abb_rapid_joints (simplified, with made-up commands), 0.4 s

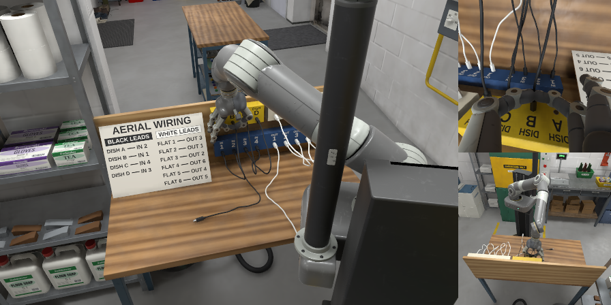R joints -79 57 -52 83 -123 -60 103, 557 451 222, 23 -3 -97, -39 91 -12, 0, tips 0 -12 159, 30 95 176, 0 7 161, -30 95 176. Torso joints 882. Base. Camera -557 218 944, 78 18 -59, 20 -98 -4
MoveAbsJ [-78.8,56.6,-52.4,83.5,-123.5,-60.3,103.5], v10, fine, tool0;
g_MoveTo 0.0;
Set_thumb [0.0,-11.6,159.4];
Set_index [30.3,94.9,176.3];
Set_middle [0.0,7.5,160.5];
Set_ring [-30.3,94.8,176.2];
Set_torso [882.4];
Set_base [0.0,0.0,0.0];

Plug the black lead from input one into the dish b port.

MoveAbsJ [-81.2,55.3,-53.2,87.1,-123.6,-58.2,102.9], v40, fine, tool0;
Set_thumb [0.0,3.8,148.6];
Set_index [30.3,93.9,176.3];
Set_middle [0.0,-14.5,145.4];
Set_ring [-30.3,94.1,176.1];
Set_base [0.2,0.0,0.0];
